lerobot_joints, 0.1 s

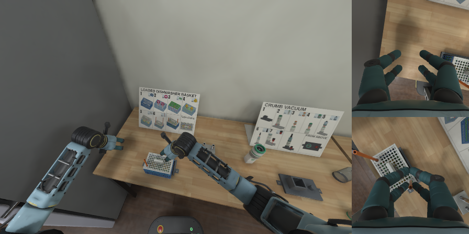R joints 21 12 -51 104 21 -80 97, 431 43 335, 30 34 -89, 75 -66 0, 0, tips 19 -8 130, 19 6 131, -19 11 131, -19 -10 131. L joints -3 37 -4 118 31 -85 109, 460 316 355, 39 0 -92, 0 -100 0, 36, tips 19 26 131, 19 -26 131, -19 -26 131, -19 26 131. Torso joints 841. Base. Head 0 47. Camera 133 1 926, 68 0 -73, 0 -100 0
{"right_j1.pos": 20.6, "right_j2.pos": 12.0, "right_j3.pos": -50.7, "right_j4.pos": 104.3, "right_j5.pos": 21.3, "right_j6.pos": -80.3, "right_j7.pos": 96.7, "right_grip.pos": 0, "right_thumb_x.pos": 19.0, "right_thumb_y.pos": -7.9, "right_thumb_z.pos": 130.5, "right_index_x.pos": 18.6, "right_index_y.pos": 5.7, "right_index_z.pos": 130.5, "right_middle_x.pos": -18.6, "right_middle_y.pos": 10.7, "right_middle_z.pos": 130.8, "right_ring_x.pos": -18.6, "right_ring_y.pos": -9.9, "right_ring_z.pos": 131.0, "left_j1.pos": -3.1, "left_j2.pos": 37.4, "left_j3.pos": -4.0, "left_j4.pos": 117.6, "left_j5.pos": 31.0, "left_j6.pos": -84.9, "left_j7.pos": 109.2, "left_grip.pos": 32, "left_thumb_x.pos": 18.6, "left_thumb_y.pos": 25.8, "left_thumb_z.pos": 131.4, "left_index_x.pos": 18.6, "left_index_y.pos": -26.2, "left_index_z.pos": 131.3, "left_middle_x.pos": -18.6, "left_middle_y.pos": -26.1, "left_middle_z.pos": 131.3, "left_ring_x.pos": -18.6, "left_ring_y.pos": 26.1, "left_ring_z.pos": 131.2, "t1.pos": 840.9, "forward.pos": 0.0, "left.pos": 0.0, "turn_left.pos": 0.0, "pan.pos": 0.0, "tilt.pos": 47.0}

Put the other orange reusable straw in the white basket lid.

{"right_j1.pos": 20.7, "right_j2.pos": 11.9, "right_j3.pos": -50.7, "right_j4.pos": 104.3, "right_j5.pos": 21.3, "right_j6.pos": -80.3, "right_j7.pos": 96.7, "right_grip.pos": 15, "right_thumb_x.pos": 19.0, "right_thumb_y.pos": -18.0, "right_thumb_z.pos": 131.0, "right_index_x.pos": 18.6, "right_index_y.pos": 17.9, "right_index_z.pos": 131.0, "right_middle_x.pos": -18.6, "right_middle_y.pos": 18.2, "right_middle_z.pos": 130.8, "right_ring_x.pos": -18.6, "right_ring_y.pos": -18.1, "right_ring_z.pos": 131.0, "left_j1.pos": -3.1, "left_j2.pos": 37.4, "left_j3.pos": -4.0, "left_j4.pos": 117.6, "left_j5.pos": 31.0, "left_j6.pos": -84.9, "left_j7.pos": 109.2, "left_grip.pos": 32, "left_thumb_x.pos": 18.5, "left_thumb_y.pos": 25.9, "left_thumb_z.pos": 131.4, "left_index_x.pos": 18.6, "left_index_y.pos": -26.2, "left_index_z.pos": 131.3, "left_middle_x.pos": -18.6, "left_middle_y.pos": -26.5, "left_middle_z.pos": 131.2, "left_ring_x.pos": -18.6, "left_ring_y.pos": 26.5, "left_ring_z.pos": 131.1, "t1.pos": 840.9, "forward.pos": -0.1, "left.pos": 0.1, "turn_left.pos": 0.0, "pan.pos": 0.1, "tilt.pos": 47.0}
